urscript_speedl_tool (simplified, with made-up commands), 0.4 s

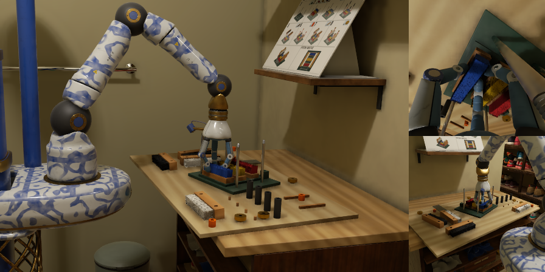R 44 386 1443, -2 100 -6, 81 6 59, 26, tips 0 -26 147, 16 11 144, -13 11 145. Base. Camera 445, 0 20 98, 100 -3 0

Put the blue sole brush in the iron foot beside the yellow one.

speedl(in_tool([0.001, 0.000, -0.007, 0.00, 0.00, 0.00]), a=5)
rq_move(204)
set_thumb([0.000, -0.031, 0.010])
set_index([0.009, 0.015, 0.005])
set_middle([-0.013, 0.025, 0.008])
set_base([0.000, 0.000, 0.000])
